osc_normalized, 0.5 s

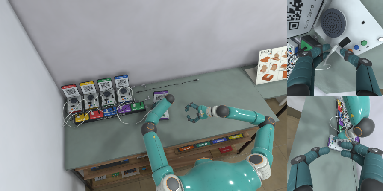R 497 -26 244, 45 71 -55, 76 1 65, 25, tips 0 -21 130, 12 21 130, -12 21 131. L 666 127 64, 24 29 -93, -81 -46 -36, 24, tips 0 21 145, 12 -20 146, -12 -20 147. Base. Camera -123 391 1388, 58 -12 -80, -22 -98 -1

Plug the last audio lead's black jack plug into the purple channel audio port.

[-0.004, -0.005, 0.047, 0.000, 0.000, 0.000, 0.60, 0.000, 0.000, 0.000, 0.000, 0.000, 0.000, 0.000, 0.000, 0.000, 0.028, -0.085, 0.275, 0.000, 0.000, 0.000, 0.61, 0.000, -0.007, 0.003, 0.000, 0.000, 0.000, 0.000, 0.000, 0.000, 0.000, 0.000, 0.000]
